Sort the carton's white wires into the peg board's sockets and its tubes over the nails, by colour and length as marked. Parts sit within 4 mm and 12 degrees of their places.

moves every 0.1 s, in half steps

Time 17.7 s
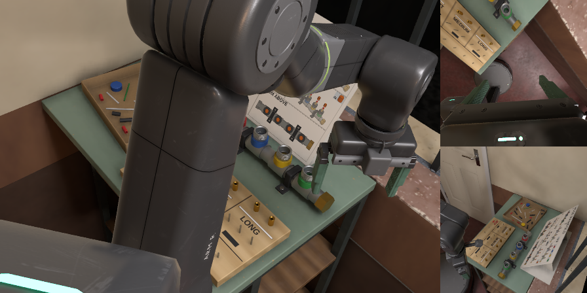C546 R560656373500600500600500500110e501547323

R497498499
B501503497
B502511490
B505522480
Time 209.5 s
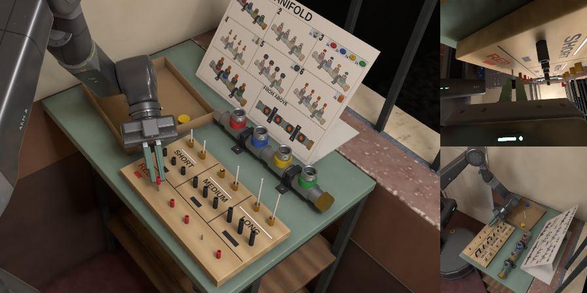C546 R479704414524555420596500528008e439595418

hold
hold
R500502500
R500504500
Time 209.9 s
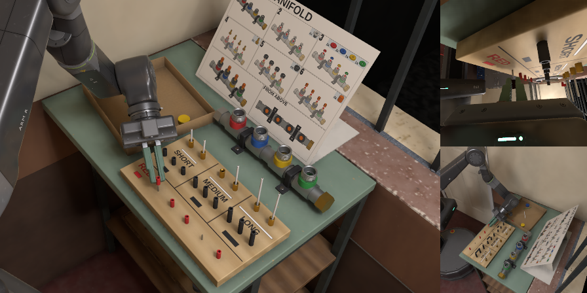C546 R479704414524555420596500528008e438595418

R500506500
R499508498
R499510498
R499512498
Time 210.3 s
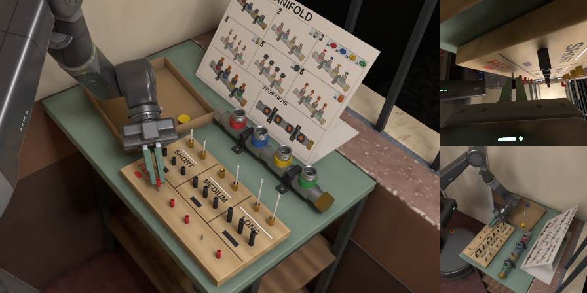C546 R479706414524555420596500528008e439596419

R499512498
R499508498500500500511
R499504498
hold
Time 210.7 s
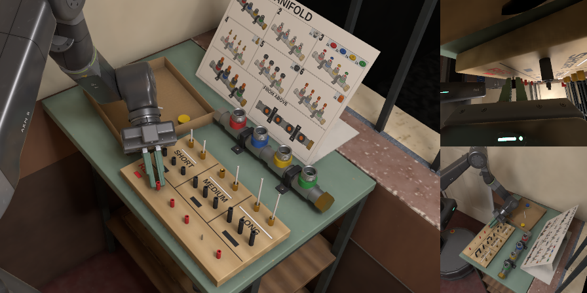C546 R479708414524554420596500528008e439598420

hold
R500496500
R497484510
R493470522502504499500
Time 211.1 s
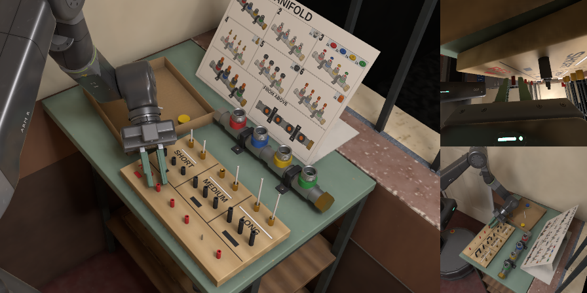C546 R479707414524554420596500528019e438597420

R491464531509512496500
R492462535516522492500
R493462539518528491500
R492464540520528490500
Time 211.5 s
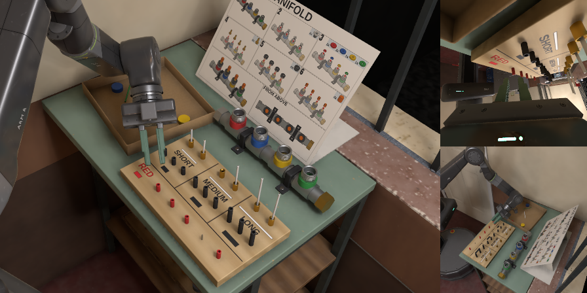C546 R477699423515561423599493513019e438592417

R492468541522528490500
R492472541520530490481
R493478539520530490500
R495480538520528490500
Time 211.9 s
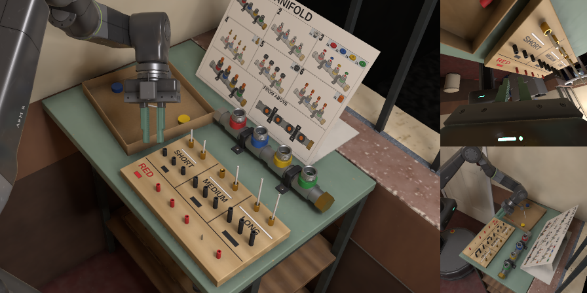C546 R475693433504572431598484489019e439588414

R495482538520528490500
R493488539522530490500
R493492537522530490500
R494494534520528490500
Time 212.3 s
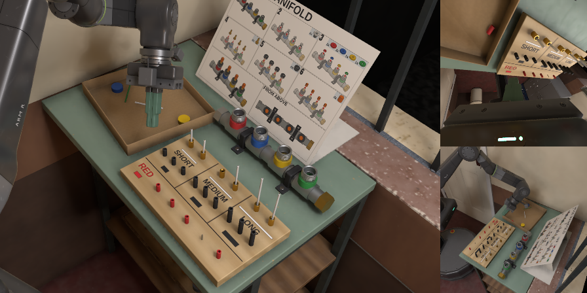C546 R473690442496582443592480465000e440585411

R495500532520528490500
R497502531522530490500
R496504529522530490500
R495506527522528490500
